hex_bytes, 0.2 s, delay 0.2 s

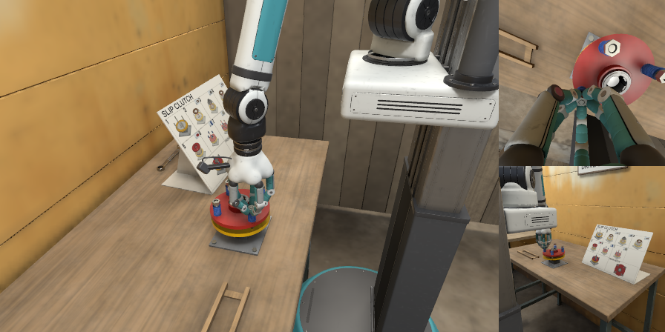R -16 463 594, 0 100 1, 73 -1 69, 15, tips 0 -15 146, 15 -5 147, 9 13 147, -9 12 147, -14 -5 147. Base. Camera 591, -2 51 86, 100 4 0

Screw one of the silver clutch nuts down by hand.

8008008007F1800807FFF800800800800800800800800800800800800800800800800800800
